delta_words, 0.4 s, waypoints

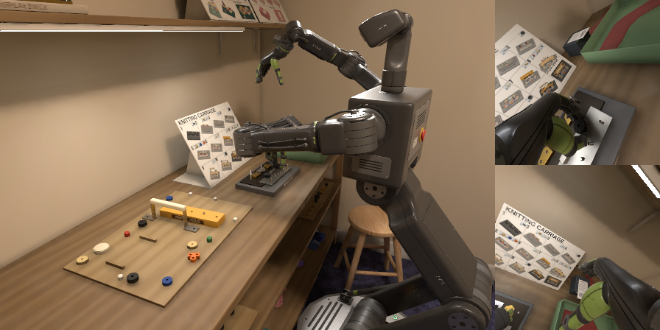R 90 189 1437, 0 100 0, -80 0 59, 96, tips 15 -12 123, 21 106 124, 4 106 125, -13 107 122, -28 104 102. L 120 520 1305, 1 100 -1, 52 -1 -85, 26, tips 17 -26 123, 23 -67 125, 6 -68 125, -9 -40 59, -21 -40 53. Base. Camera 574, -1 37 93, 100 1 0

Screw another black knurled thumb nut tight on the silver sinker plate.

R right 1 away 1t500500500 L left 1 up 1 away 2 ccw 53 tipleft 1 open 3t498501501i500498501m500499500r499499505l500500506 B500500500
